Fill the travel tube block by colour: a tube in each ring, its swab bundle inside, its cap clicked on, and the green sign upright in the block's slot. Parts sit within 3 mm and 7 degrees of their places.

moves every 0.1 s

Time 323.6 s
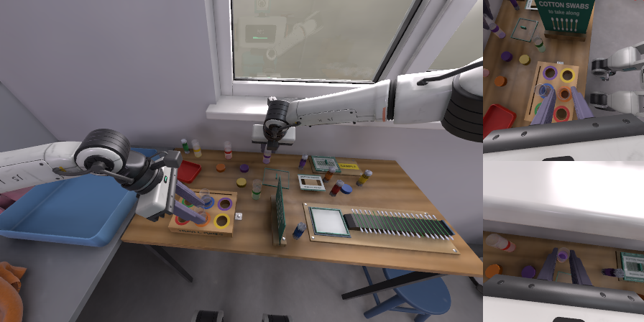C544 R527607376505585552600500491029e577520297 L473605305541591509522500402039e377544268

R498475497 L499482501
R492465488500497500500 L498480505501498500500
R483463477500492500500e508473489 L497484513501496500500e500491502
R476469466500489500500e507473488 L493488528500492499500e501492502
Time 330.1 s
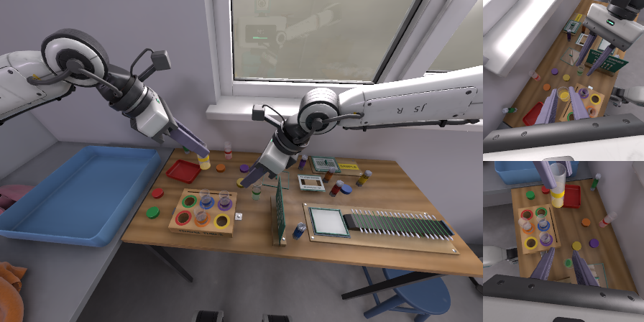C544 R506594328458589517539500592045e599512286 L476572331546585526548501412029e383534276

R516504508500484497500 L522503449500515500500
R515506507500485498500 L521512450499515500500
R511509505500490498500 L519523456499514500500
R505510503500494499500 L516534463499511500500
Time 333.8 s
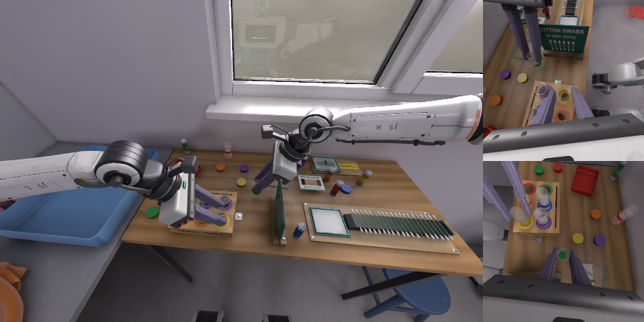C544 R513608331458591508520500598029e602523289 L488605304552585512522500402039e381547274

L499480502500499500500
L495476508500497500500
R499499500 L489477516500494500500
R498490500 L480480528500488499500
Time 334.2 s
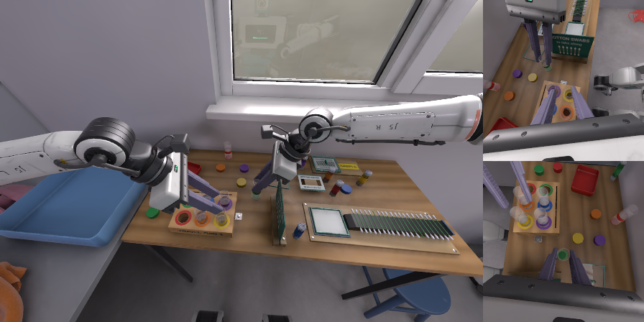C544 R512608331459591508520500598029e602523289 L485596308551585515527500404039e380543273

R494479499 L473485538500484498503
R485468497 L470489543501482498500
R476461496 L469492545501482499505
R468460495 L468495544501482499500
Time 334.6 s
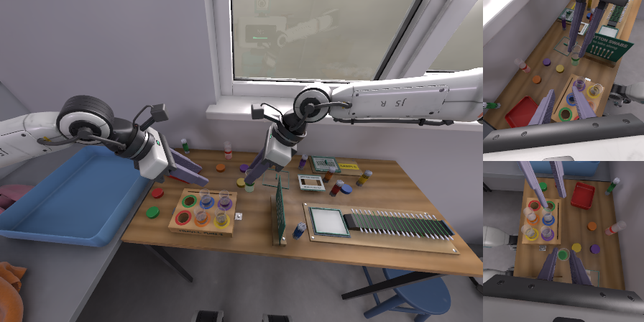C544 R506595330459591509520500598029e598517289 L472590326548583528551500414044e376542268

R464463493e473477505 L468496544502482498500e496496493
R461466493 L469497544502481499500
R459469493 L469498544502481499504
R456474492 L469500543502482499500
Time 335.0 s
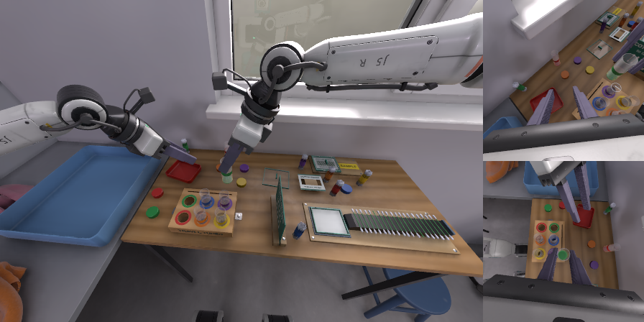C544 R489579327459591508520500598029e585508291 L458588345540582542573500431048e375540267

R453479492 L469501543502482499500
R452488492 L469501544502482499500
R453500492 L470503544502482499500
R459517493 L471505541502482500500
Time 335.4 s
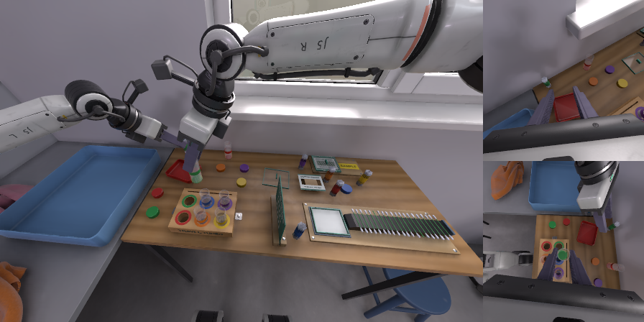C544 R466575322459591508519500598029e567505293 L442590366526580554590500457048e378542270

R468532494e469510506 L473507537502484500500
R479542497e478514506 L482509525502489500500
R489544498 L491509513501494500500
R496536499 L497506505
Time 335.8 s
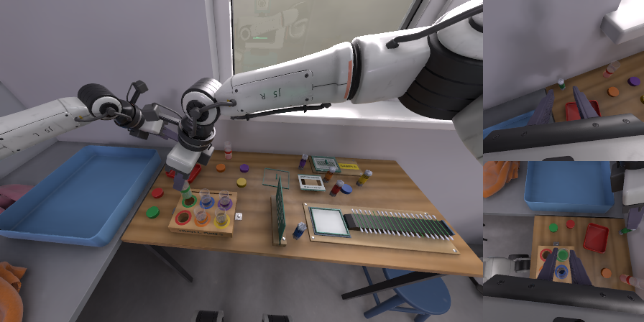C544 R458593320459591508520500598029e556511296 L435593376518579558595500470048e381543274

R499523500 L499503502
R500512500
hold
R500501500
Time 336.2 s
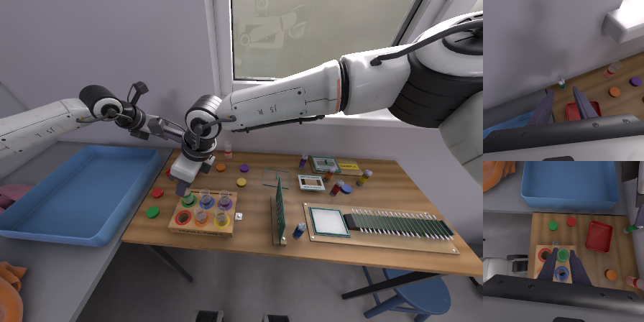C544 R458598320458591508520500598029e555514297 L435594376518579559595500470048e381544274

R500500500
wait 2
R500501500
R500503500
R500506500
R500509500
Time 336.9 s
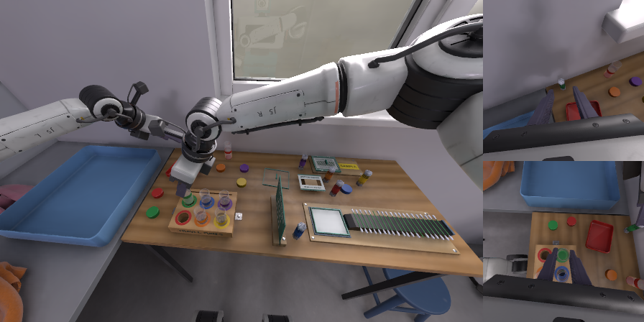C544 R458599320459591508520500598029e555515297 L435594376518579559595500470048e381544274

R500512500
R500514500
R501512500
R500508500
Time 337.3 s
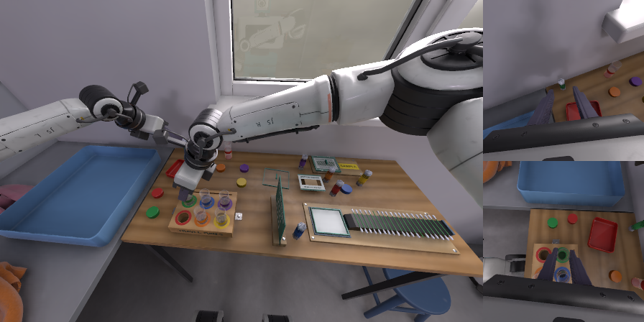C544 R458604320459591508520500598029e554517298 L435594376518579559595500470048e381544274

R500505500
R500502500
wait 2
R500500500500500500510
hold
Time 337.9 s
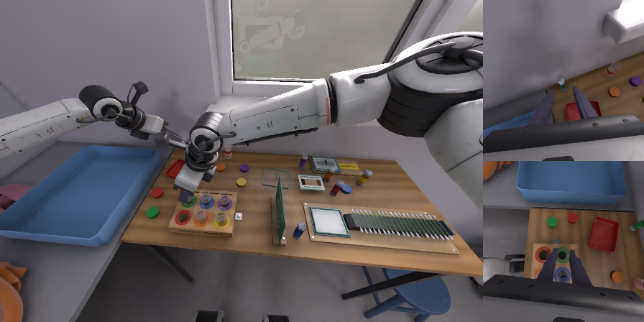C544 R458606320458591508520500598029e554518298 L435594376518579559595500470048e381544274

L501501500
hold
R501500500
hold
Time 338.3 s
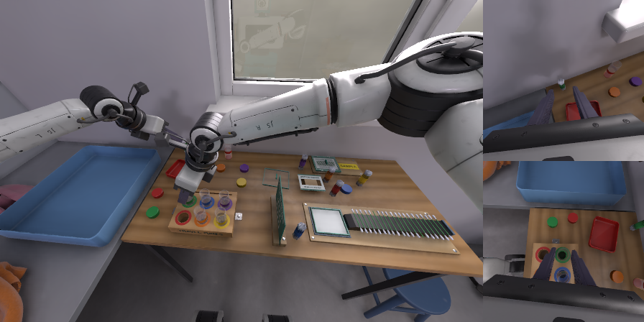C544 R458606320458591508520500598039e554518298 L435594376518579559595500470048e381544274

hold
hold
R500494500
R500484500
R504478502500501500500
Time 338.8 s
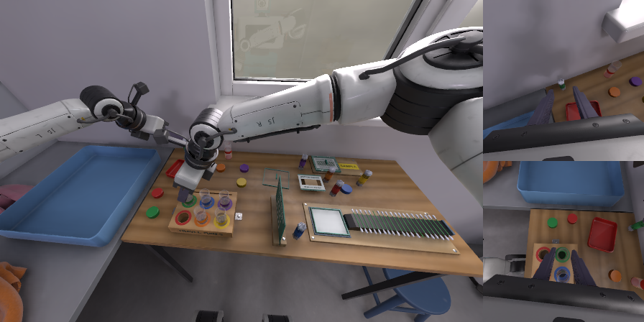C544 R458603320458591508520500598039e555516298 L435594376518579559595500470048e381544274

R511478505500504500500
R523482510500508500500 L503500496501499500500
R536486517500513500500 L508499487502499499500
R546490521500516500500e533481491 L516499476504500499500
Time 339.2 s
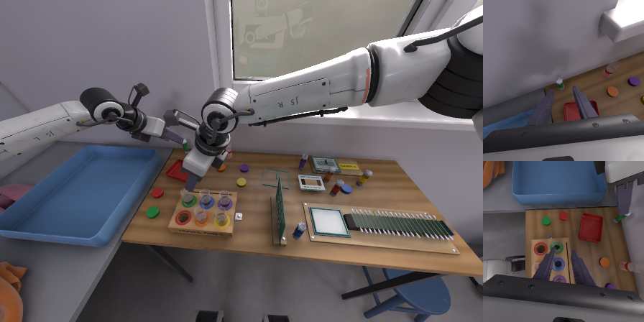C544 R468594325460590514532500595039e564510296 L437594373518578560596500471048e380544272

R549493522500517500500e532483490 L524499467506500498500
R550496522499517500500e531487490 L532498465506500498500
R550498523499517499500e529491490 L538498468505500498500
R551499523500517499500e527492489 L544499476504501498500e509504513
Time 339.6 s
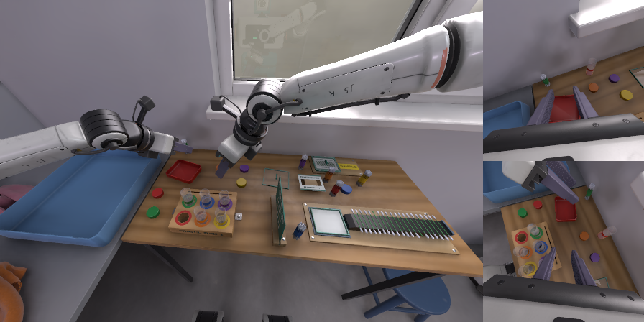C544 R490592336464590523555500584039e578504292 L451593359520572567596500471048e377545269

R551499523500517499500e525493489 L549499488503501499500e520505526
R550500523500517500503 L549499504501500500500e531505536
R550501523500517500500 L545501519498500500500e539504539
R550502523500517499500 L538501531496500501500e540500536
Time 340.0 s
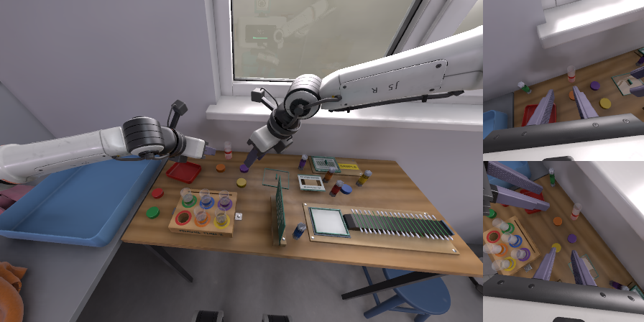C544 R512592346471590532575500566039e589502287 L471593360521571568596500471048e389548283

R550502523500518499500e523508492 L532501538495500502500e543497532
R550502523500518500500e527516494 L526503541494500502500e542496528
R551504523500518500500e524517495 L521505542494500502500e540496523
R550504523500517499500e518513495 L515506535496500501500
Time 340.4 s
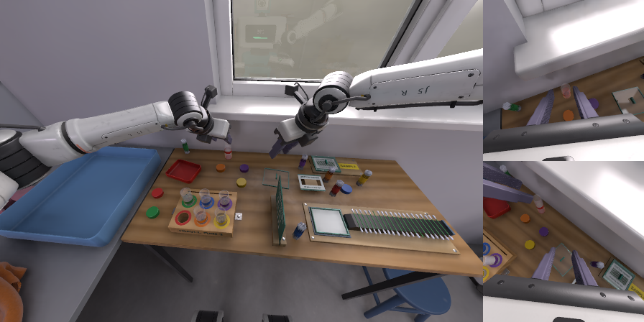C544 R534593357481591538590501544042e600507284 L483595378518577561596501471048e408546296

R550505523500517499500e517515496 L508507522497500500500
R549506522500517500500e514514497 L502507511
R546508521500516500500 L500504505
R536510516501513499500 L499502502
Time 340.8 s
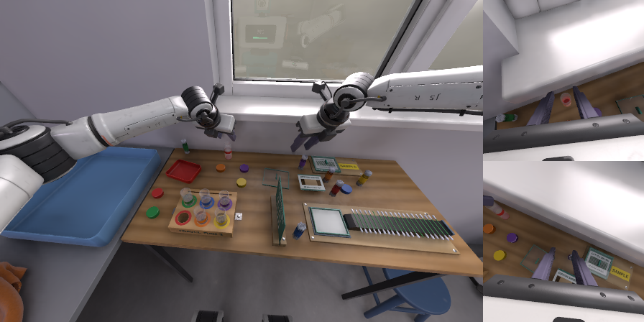C544 R556596367491591541598501520042e606513283 L485597384518579559596500471048e414546299

R522510510501508499500
R510507505e503509501
R504505502500501500500e504510501 L500500500
Re503507500
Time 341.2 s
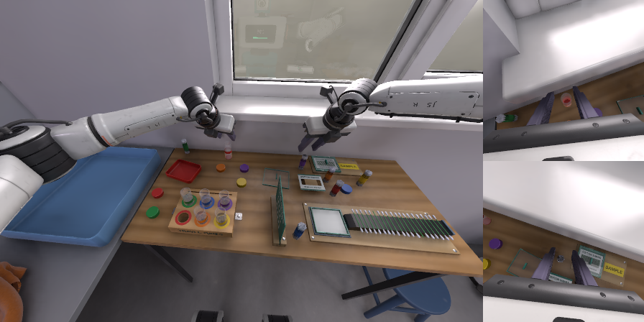C544 R562600370495591542599500512042e608517283 L485597384518579559596500471048e414546298

hold
R500500500
hold
hold
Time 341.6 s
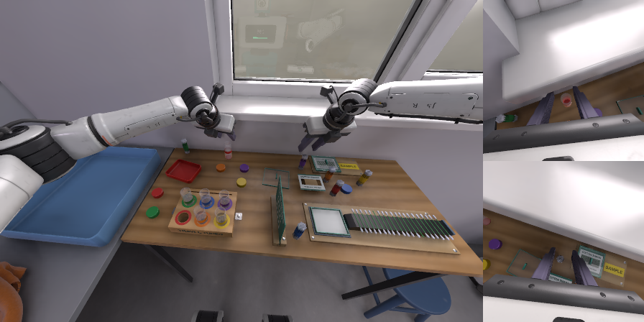C544 R562599370495591542599500512042e608517283 L485597384518579559596500471048e414546299

L500506497
L501512495
L501517496
L500517497
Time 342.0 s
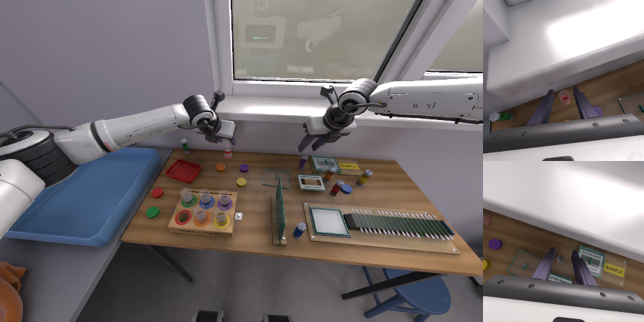C544 R562599370495591542599500512042e608517283 L486603383518579559596500471048e413548298

L500516498
L500512500500501500478
L500508500
L500503500
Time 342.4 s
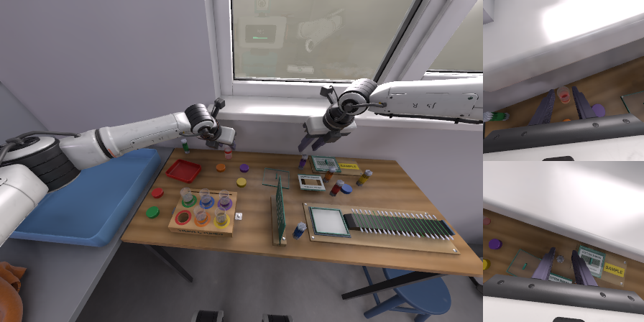C544 R562599370495591542599500512042e608517283 L486607382519579559595500470034e413551298

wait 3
L500500500500500500496
hold
hold
L500489499
L499477496500502500500
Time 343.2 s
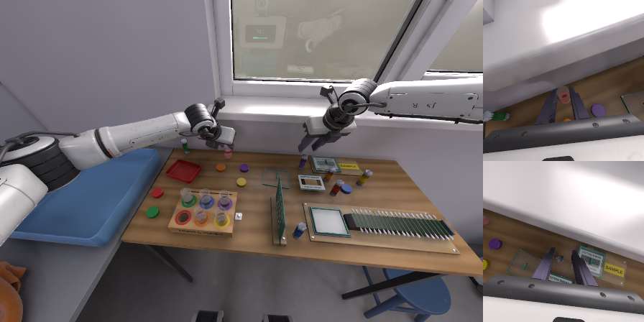C544 R562599370495591542599500512042e608517283 L486605382519579559595500470029e413550297

L495467486500507501500
L491462476500511501500
L488462468499515500500
L487466464499517500500
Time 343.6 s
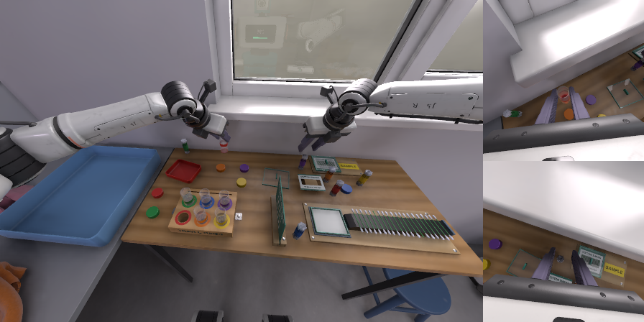C544 R562599370495591542599500512042e608517283 L483592375525579557591501459029e402544293

L486471462499518500500
L486475461499519500500e467488476
L486478461499519500500
L486480461499519500500
